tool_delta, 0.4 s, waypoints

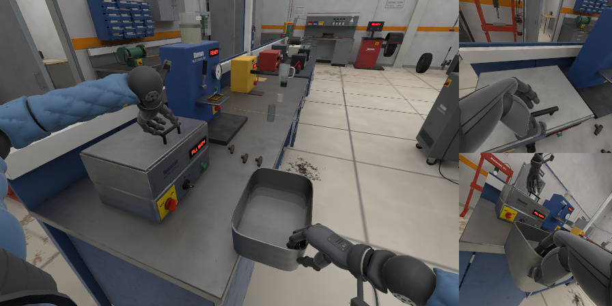R 169 491 312, -34 90 27, -44 -41 80, 11, tips 18 33 123, 25 64 124, 6 58 125, -13 57 121. L -195 281 621, 41 76 50, 90 -24 -37, 39, tips 17 -19 124, 26 -75 124, 6 -75 125, -15 -75 121. Head 36 32. Camera 566, 0 53 85, 100 0 0

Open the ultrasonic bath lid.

R500501497499500500489t503531486i499485495m500488493r500497499 L492493524500500500500t500500500i500500500m500500500r500499500 E500500
